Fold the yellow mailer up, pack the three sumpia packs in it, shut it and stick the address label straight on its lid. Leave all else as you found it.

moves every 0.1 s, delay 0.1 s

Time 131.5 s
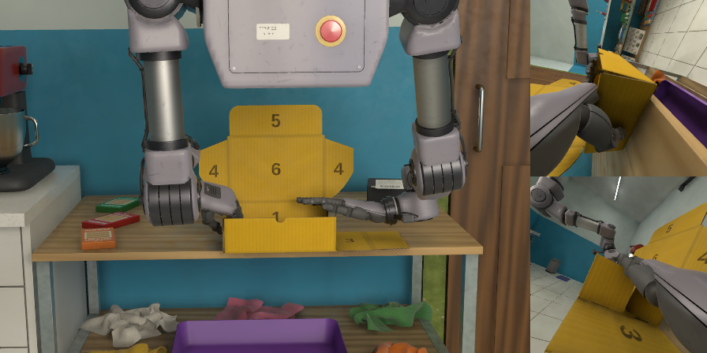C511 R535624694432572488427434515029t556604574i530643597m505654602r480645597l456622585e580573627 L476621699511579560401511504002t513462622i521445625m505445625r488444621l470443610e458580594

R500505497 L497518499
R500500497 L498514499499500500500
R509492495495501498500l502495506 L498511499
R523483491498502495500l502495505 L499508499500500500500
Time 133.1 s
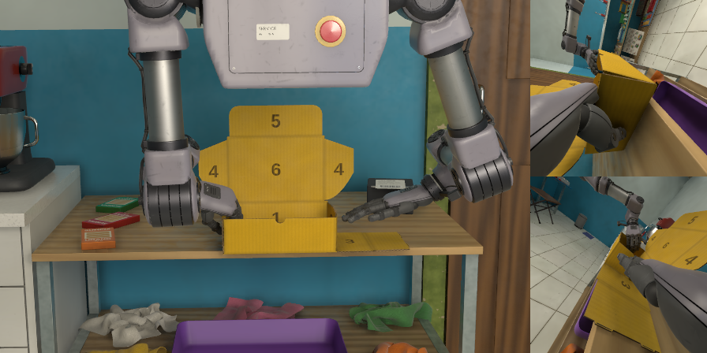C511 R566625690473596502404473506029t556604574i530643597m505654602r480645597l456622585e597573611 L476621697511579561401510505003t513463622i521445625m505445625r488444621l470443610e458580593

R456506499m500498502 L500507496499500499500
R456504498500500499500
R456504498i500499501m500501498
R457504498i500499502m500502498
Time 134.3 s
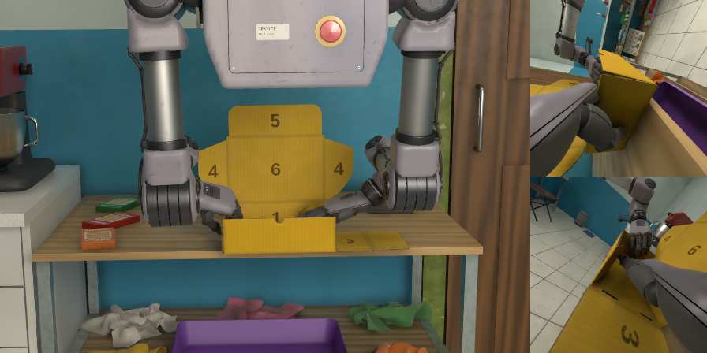C511 R536629690476597501403476505028t555604574i530642599m505652604r480645597l456622585e565579612 L476621697512579560401511505003t513463622i521445625m505445625r488444621l470443610e458580593

R502501498m500502497l500499501
hold
Rt501500500m500503496l500499502
Rt503499499
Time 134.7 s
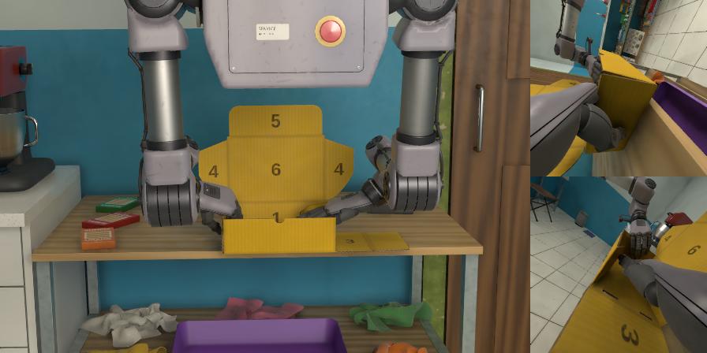C511 R536629690476597501403476505027t555604574i530641600m505651605r480645597l456621585e565579612 L476621697512579560401511505003t513463622i521445625m505445625r488444621l470443610e458580593

R500498500 L500506497t505472487i499518492m500509495r500504499l500504499
R499486506500499502500t502500500l500500499 L499503498t502490497i499506498m500503499r500501500l500501500
R500473512500499504500t500501500l500501499 L499501499500500500500t500501500i500499500m500499500r500499500l500499500
R510467505501501505500l500501499 L500499499
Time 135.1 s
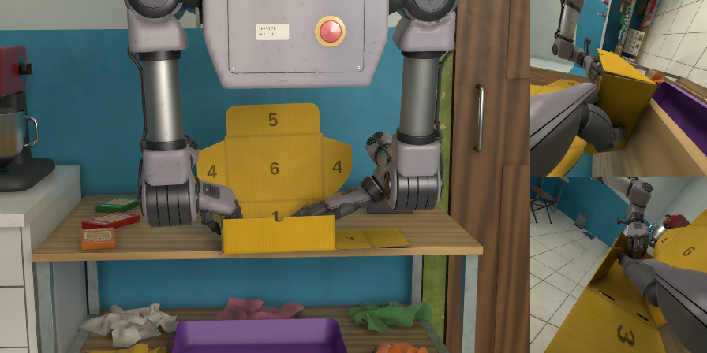C511 R536626691475597501403475505027t556603574i530641600m505651606r480645597l456621587e566578613 L476621697512579560401511505004t513463623i521445626m505444626r488444622l470443610e457580593

R524467493501504506500t500500501l500501499 L500498499m500499500r500499500l500499500
R537477484500506506500t501499500 L501497499t500500499i500499500r500499500l500499500
R544487482500508505500t499500500 L501495500499500499500t500502500i500497500m500497500r500497500l499497500
R546494479501509505500t497501500 L499483501494502497500t500506500i501491499m500493499r499493500l498493499
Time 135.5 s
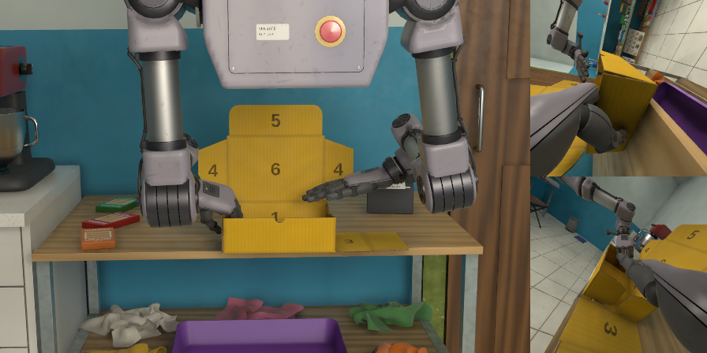C511 R547613689467594504406466511028t558603574i530641600m505651606r480645597l456622586e580578609 L476620697512579560401511505008t513466623i521443626m505443626r488442622l469441610e457580593

R544499475502510504500t494502500 L498470501488503495500t501511501i501489499m500490499r499490500
R539504470503512502500t498501500 L496465499485502494500t501512502i501488500m500489500r499490500l498490500
R536508465504514501500t502499500 L497467497485501492500t501509501m500491500r499492500l498491500
R534511461504515501500t503499500 L502472497486502491500t501503500
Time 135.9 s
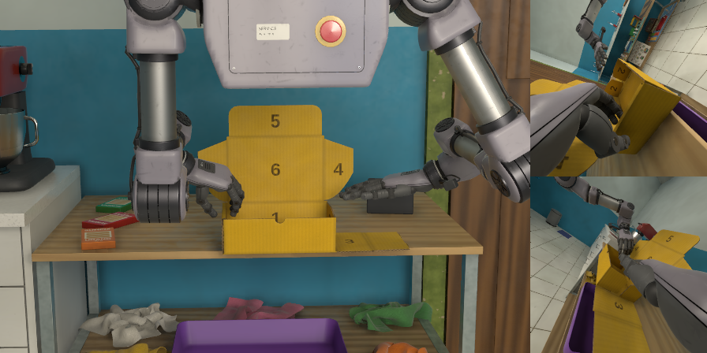C511 R565612677464592513411462525026t553605574i530641600m505651606r480645597l456622585e609568591 L475607696520587545402519506031t514477624i523430625m505431625r487431622l467432610e452580599

R533512462504515501500 L509480499487503490500t501500500
R532513464505515501500 L518488502487503489500i500499500r500499500
R529517465505516500500 L525495504488504488500
R522528470503516499500 L530500504489504488500
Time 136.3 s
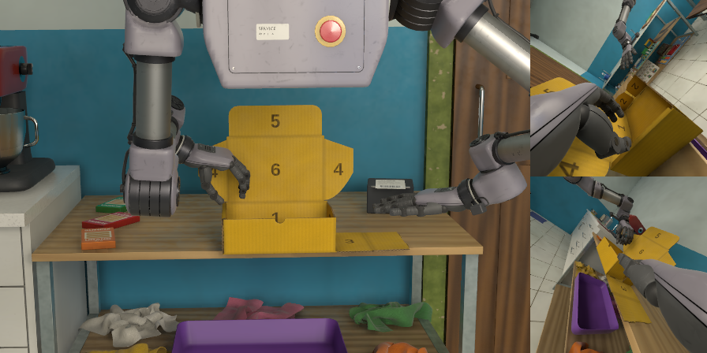C511 R579617661468591527419459542027t556604574i530641600m505651606r480645597l456622585e631545574 L481600695535590526406535504036t515479624i523428625m505428625r487428622l466427609e448579607

R513539475502516499500 L531504504490504489500
R506544479503515499500 L531517502492503492500
R504543481502514498500 L530529500495502495500
R503526489501508499500 L523535498498501497500
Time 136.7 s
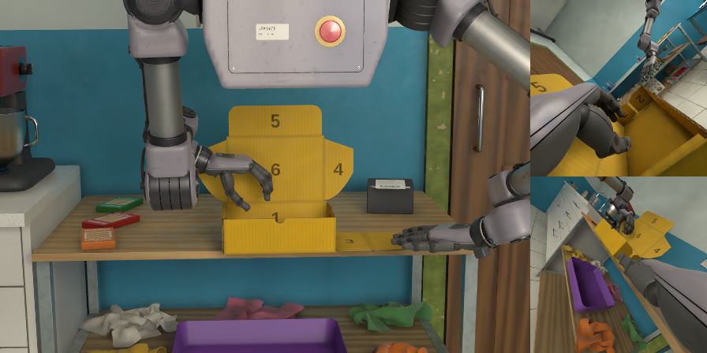C511 R584634651477590538430458558027t556604574i530641600m505651606r480645597l456622585e627544564 L495604695549587511413549503036t515478624i523428625m505428625r487428622l466427609e456577614

L514535499
R500500501 L504529500
L497524500
L495517499
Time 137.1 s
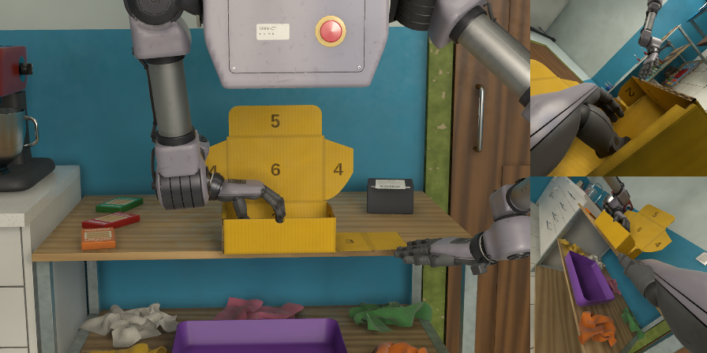C511 R585638649479590540433458561027t556604574i530641600m505651606r480645597l456622585e622548561 L501617695551586510414550503036t515478624i523428625m505428625r487428622l466427609e461577615

L497510500
L500505500t500501500
Lt499504501
Lt499505501
Lt499506501
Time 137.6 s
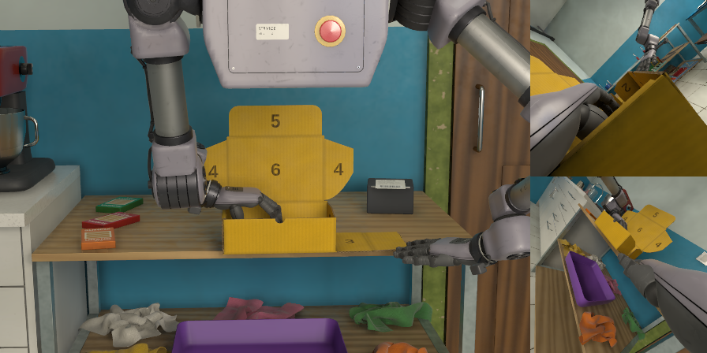C511 R584639649479590539433458561027t556604574i530641600m505651606r480645597l456622585e622548561 L499621695550586510413550503032t516475623i523428625m505428625r487428622l466427609e459577616

Lt498507501
Lt498508501
R501499501 Lt498509502
hold
Lt498510502
R501500500
Lt498511501
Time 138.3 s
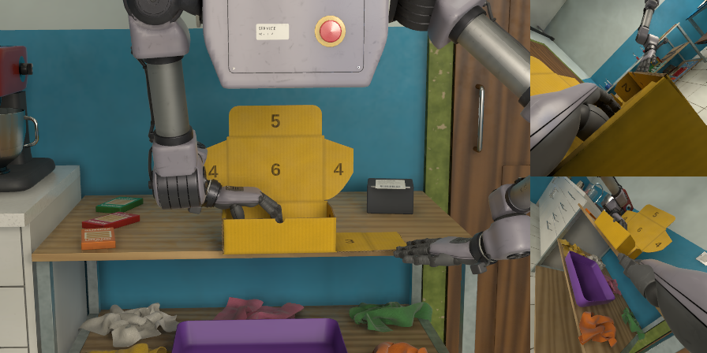C511 R585638650479590539433458561027t556604574i530641600m505651606r480645597l456622585e622548561 L499621695550586510413550503033t516475624i523428625m505428625r487428622l466427609e460577616

Lt498512501
R501506502 Lt497512501
R502518505500499500500 Lt497513501
R501522511
R500517519 Lt497513501
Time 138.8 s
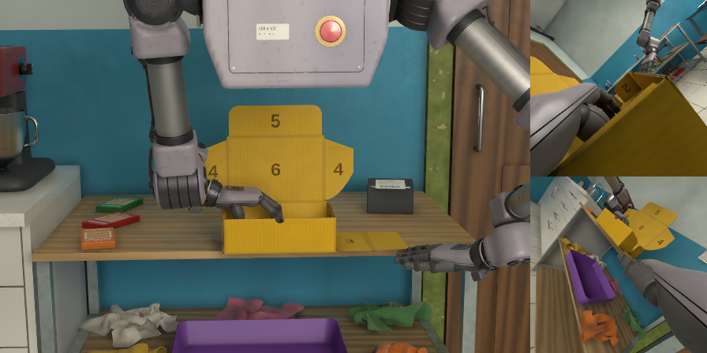C511 R585642650479590539432458560027t556604574i530641600m505651606r480645597l456622585e619551562 L499621695550586510413550503034t515476624i523428625m505428625r487428622l466427609e460577616

R500510525 Lt497514501
R499504528
R498490523498498500500 Lt497515500
R499472515496494502500
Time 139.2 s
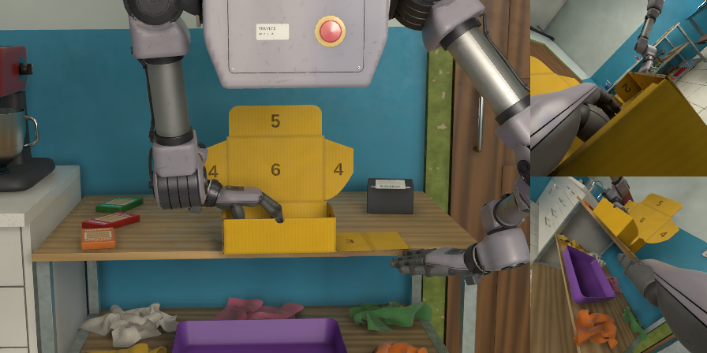C511 R585647662478590539432458560027t556604574i530641600m505651606r480645597l456622585e613560569 L499621695550586510413550503034t516476624i523428625m505428625r487428622l466427609e460577616

R504468516496491504500
R509480527497489503500 Lt497516501
R513491538497487502500
R515498541498487502500m500503497
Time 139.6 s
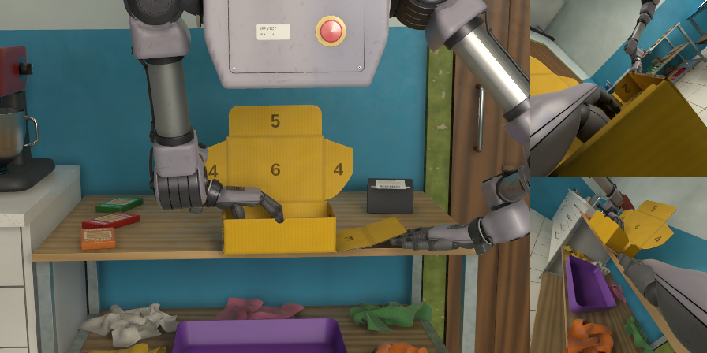C511 R587636671470591530425458552027t556604574i530641600m505651606r480645597l456622585e619558577 L500621695550586510413550503035t515478624i523428625m505428625r487428622l466427609e460577616

R512495538499488501500
R504486531499489500500m500501498
R495475523500491498500m500501498 Lt497515502
R486467513502493496500m500502497 Lt497516502
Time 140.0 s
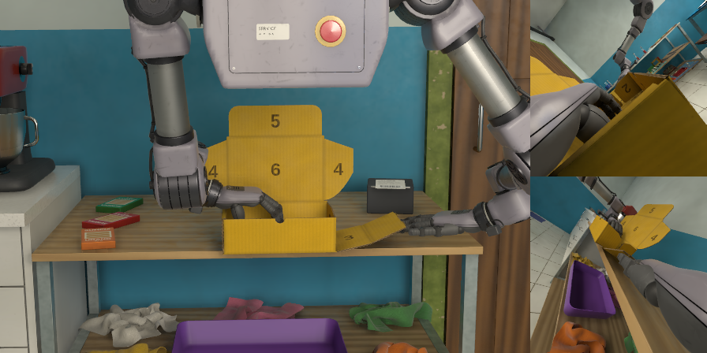C511 R591632686464591522418458538027t556604574i530641600m505651605r480645597l456622585e617563597 L500621695550586510413550503035t515478624i523428625m505428625r487428622l466427609e460577616

R479463506504495493500m500503496
R474465504506497491500m500503496
R477473503506498493500i500502497
R488487501504499497500
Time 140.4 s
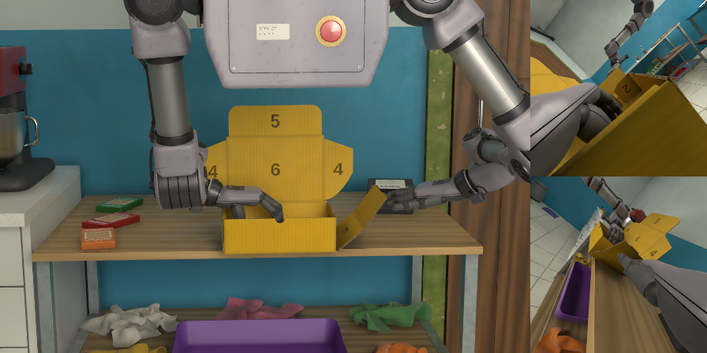C511 R582617690473593526411466530028t556604574i530641600m505653602r480645597l456622585e618562595 L500621695550586510413550503035t515478625i523428625m505428625r487428622l466427609e460577616

Rm500501499 Lt497517500
R500500500
Lt496518500
Rm500501499
